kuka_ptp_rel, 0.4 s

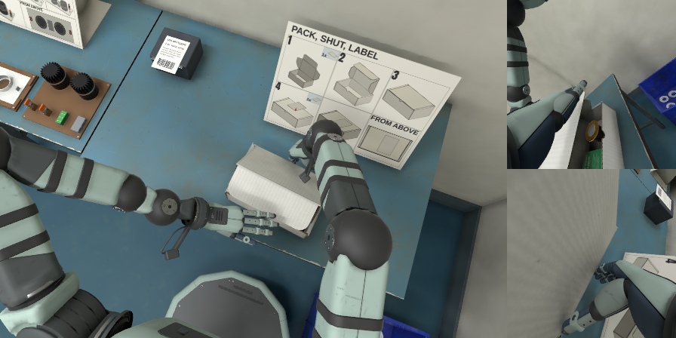R joints 113 -10 14 66 4 -42 -56, 561 -64 887, -18 -44 -88, 33 81 -48, 81, tips 13 -10 103, 17 89 104, 3 89 105, -11 90 102. L joints 131 39 28 142 -6 11 -85, 340 38 970, 7 -25 -97, -29 92 -26, 25, tips 46 -87 63, 23 -121 81, 4 -129 85, -15 -122 81. Torso joints 745. Base. Camera 250 -38 1777, 28 11 -95, 36 -93 -1

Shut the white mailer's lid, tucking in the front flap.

R: PTP_REL {A1 -0.15, A2 -0.05, A3 -0.03, A4 -0.30, A5 0.01, A6 -0.18, A7 0.00}
R: GRIP(80.3)
L: PTP_REL {A1 -4.45, A2 0.80, A3 0.00, A4 -1.37, A5 -2.74, A6 2.12, A7 -3.33}
L: GRIP(24.4)
